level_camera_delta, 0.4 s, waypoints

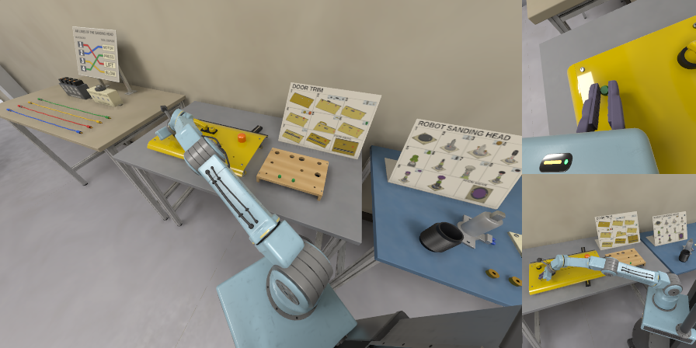R -472 501 758, -70 57 43, 53 0 85, 12. Head -30 47. Camera 595, 0 73 68, 100 0 0

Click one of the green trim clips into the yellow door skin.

R499511500500500499493
